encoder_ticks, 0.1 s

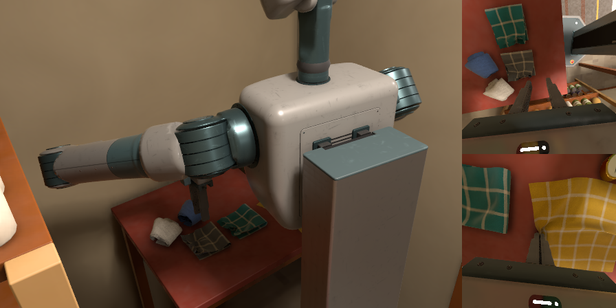R joints 52 37 -94 113 -130 80 72, 432 -158 20, 0 -2 -100, 16 -99 2, 2. L joints 69 45 -93 138 -109 89 11, 369 180 194, -7 0 -100, -99 -14 7, 39. Torso joints 875. Base. Camera -601 459 980, 80 -32 -50, -41 -91 -7
2639,2469,980,3337,572,2957,2868,2,2835,2557,985,3616,802,3056,2178,39,875,0,0,2048

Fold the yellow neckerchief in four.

2634,2454,985,3330,575,2953,2871,0,2835,2557,985,3616,802,3056,2178,39,875,0,0,2048
